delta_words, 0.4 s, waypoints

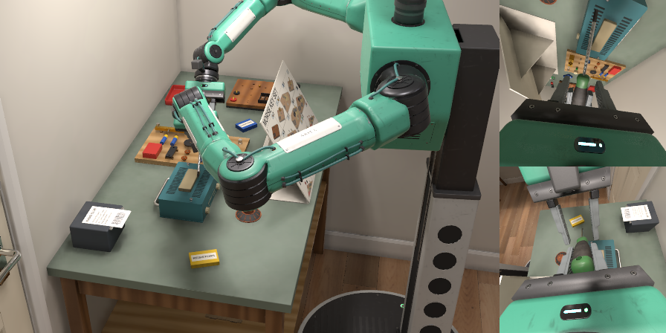R -133 982 1695, -7 67 -74, -100 0 9, 33. L -136 991 1655, 5 79 61, -100 0 9, 50. Base. Camera 1245, 0 55 83, 100 0 0

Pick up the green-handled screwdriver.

R near 1 tipaway 0 close 10 L left 3 up 26 near 21 ccw 2 tipright 2 close 40 B500500500
